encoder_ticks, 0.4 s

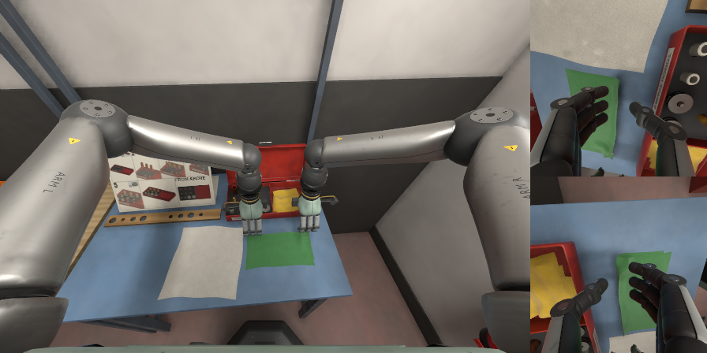R joints 101 27 -120 101 -67 11 -22, 486 -150 77, -12 -2 -99, -99 -8 12, 30, tips 0 -25 145, 23 23 147, 0 23 147, -23 23 147. L joints 101 13 -119 98 -63 13 -1, 471 46 77, -11 0 -99, 99 9 -11, 30, tips 0 25 145, 23 -23 147, 0 -23 147, -23 -23 147. Torso joints 796. Base. Head 0 45. Camera 137 -1 675, 70 0 -71, 0 -100 0
3199,2354,684,3201,1289,2173,1797,30,0,-25,145,23,23,147,0,23,147,-23,23,147,3195,2200,700,3166,1326,2197,2035,30,0,25,145,23,-23,147,0,-23,147,-23,-23,147,796,0,0,2048,2048,2560

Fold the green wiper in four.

3204,2357,687,3209,1287,2170,1801,30,0,-25,145,23,23,147,0,24,147,-23,23,147,3201,2202,703,3174,1323,2190,2041,30,0,25,145,23,-23,147,0,-23,147,-23,-24,147,796,0,0,2048,2048,2560
